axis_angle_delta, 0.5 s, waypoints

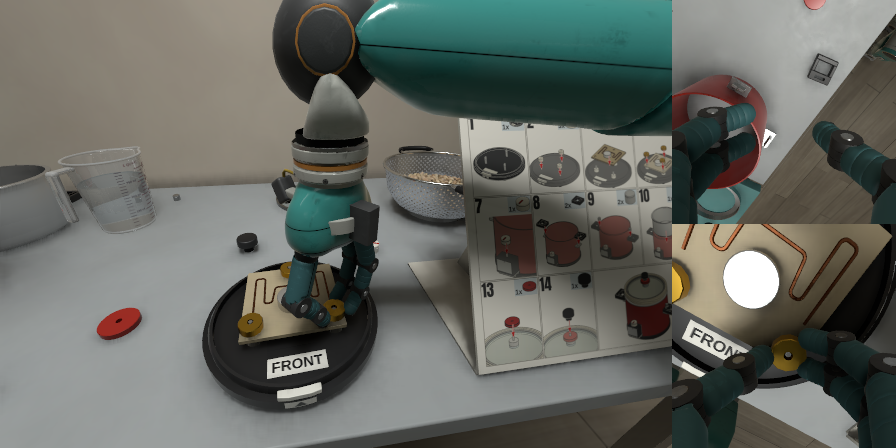R 402 -37 55, 0 0 -100, 63 -77 0, 16, tips 0 -16 144, 12 18 146, -12 17 146. L 440 369 303, 0 0 -100, -87 -49 1, 40, tips 0 29 146, 12 -28 147, -12 -28 146. Base. Head -8 29. Camera 198 -12 271, 87 -12 -48, -14 -99 0

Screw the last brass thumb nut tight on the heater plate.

right position: 0.0 -0.1 -0.1; rotation: -0.01 0.00 -1.00 30.9; gripper: 2.0; thumb: 0.0 -0.3 0.0; index: 0.0 0.2 0.0; middle: 0.0 0.2 0.0
left position: 0.0 0.0 0.0; thumb: 0.0 0.0 0.0; index: 0.0 0.0 0.0; middle: 0.0 0.0 0.0
base: 0.0 0.0 0.0
